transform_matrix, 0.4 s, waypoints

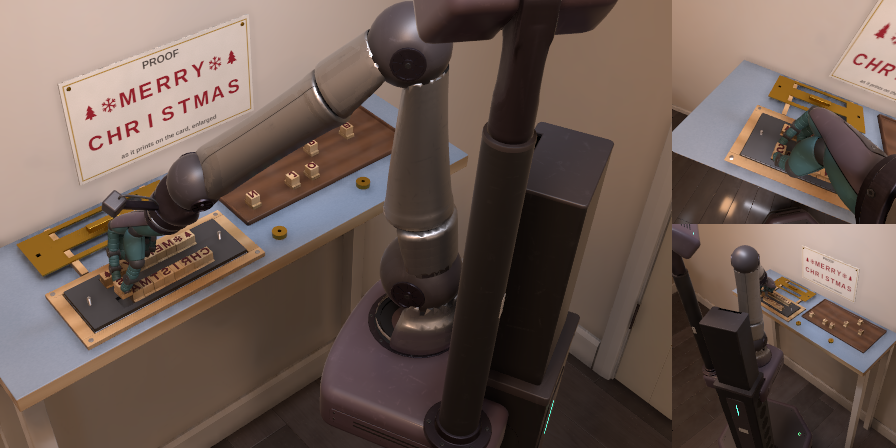R 476 144 57, 6 39 -92, 90 -42 -12, 5, tips 15 32 124, 16 60 125, 6 45 63, -10 43 56, -22 42 51. Base. Camera -205 874 1013, 31 -68 -66, -90 -43 2
matrix: 0.434 0.899 0.061 0.476 0.821 -0.422 0.385 0.144 0.372 -0.117 -0.921 0.057; gripper: 0.005; thumb: 0.015 0.032 0.124; index: 0.016 0.060 0.125; middle: 0.006 0.045 0.063; ring: -0.010 0.043 0.056; little: -0.022 0.042 0.051
base: 0.000 0.000 0.000

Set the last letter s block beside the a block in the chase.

matrix: 0.447 0.892 0.065 0.477 0.818 -0.436 0.376 0.143 0.364 -0.114 -0.924 0.039; gripper: 0.000; thumb: 0.017 0.047 0.119; index: 0.018 0.046 0.120; little: -0.021 0.041 0.051
